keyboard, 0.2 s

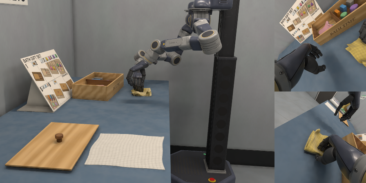R 37 459 1788, 4 100 -7, -8 -7 -99, 23, tips 15 27 124, 21 65 125, 4 65 125, -12 68 121, -28 68 109. L 4 367 1567, 0 100 0, 100 0 -9, 35, tips 15 -22 125, 21 -72 125, 4 -72 125, -13 -73 122, -27 -75 109. Base. Camera 475, 0 26 97, 100 -2 0

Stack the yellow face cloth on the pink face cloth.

R> f1 s3 x8 thumb 0 1 0 index 0 -3 0 middle 0 -4 0 ring 0 -3 0 little 1 -4 0
